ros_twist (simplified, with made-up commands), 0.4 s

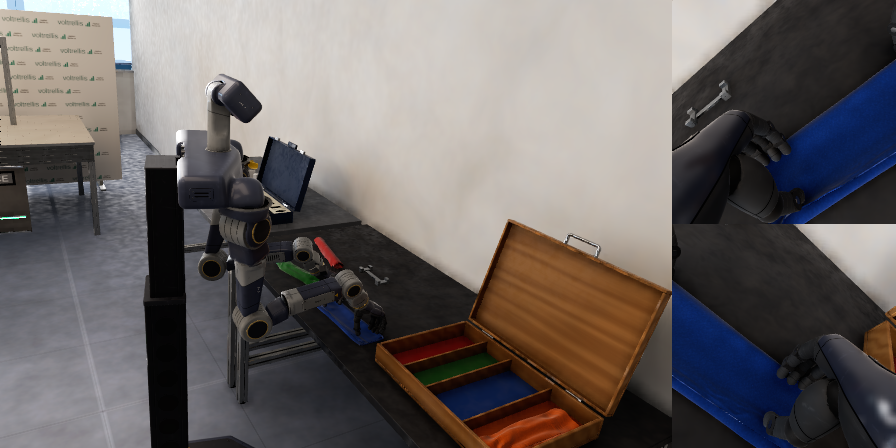R 496 -53 871, -2 5 -100, 93 38 0, 41, tips 15 19 124, 21 74 125, 4 75 125, -12 76 122, -27 78 109. L 438 138 871, 2 -5 -100, -98 -21 -1, 41, tips 15 -19 124, 21 -74 125, 4 -74 125, -13 -76 122, -27 -78 110. Base. Camera -83 -1466 1799, 28 89 -35, 96 -27 8

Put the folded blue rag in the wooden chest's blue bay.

right_twist: {linear: {x: 0.000, y: 0.000, z: -0.019}, angular: {x: 0.00, y: 0.00, z: 0.00}}
right_gripper: {position: 0.041}
right_thumb: {thumb_x: 0.000, thumb_y: 0.000, thumb_z: 0.000}
right_index: {index_x: 0.000, index_y: 0.000, index_z: 0.000}
right_middle: {middle_x: 0.000, middle_y: 0.000, middle_z: 0.000}
right_ring: {ring_x: 0.000, ring_y: 0.000, ring_z: 0.000}
right_little: {little_x: 0.000, little_y: 0.000, little_z: 0.000}
left_twist: {linear: {x: 0.000, y: -0.001, z: -0.010}, angular: {x: 0.00, y: 0.00, z: 0.00}}
left_gripper: {position: 0.041}
left_thumb: {thumb_x: 0.000, thumb_y: 0.000, thumb_z: 0.000}
left_index: {index_x: 0.000, index_y: 0.000, index_z: 0.000}
left_middle: {middle_x: 0.000, middle_y: 0.000, middle_z: 0.000}
left_ring: {ring_x: 0.000, ring_y: 0.000, ring_z: 0.000}
left_little: {little_x: 0.000, little_y: 0.000, little_z: 0.000}
cmd_vel: {linear: {x: 0.000, y: 0.000}, angular: {z: 0.000}}
